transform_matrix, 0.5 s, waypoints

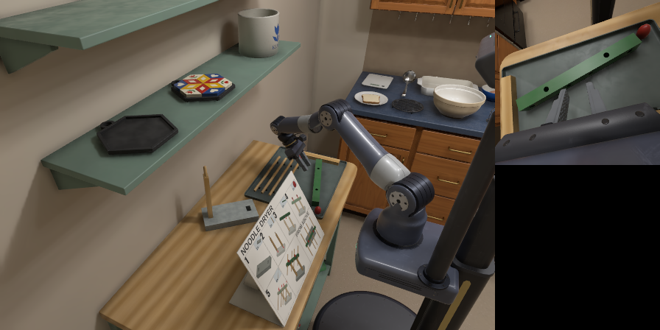R 481 -284 938, -61 2 -79, 1 100 1, 33. Base. Camera 139 984 1865, 37 -73 -58, -90 -44 -2
matrix: -0.791 0.012 -0.612 0.481 0.004 1.000 0.015 -0.284 0.612 0.010 -0.791 0.938; gripper: 0.033
base: 0.000 0.000 0.000

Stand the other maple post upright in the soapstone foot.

matrix: -0.791 0.011 -0.611 0.481 0.004 1.000 0.012 -0.283 0.611 0.007 -0.791 0.938; gripper: 0.032
base: 0.000 -0.055 0.000
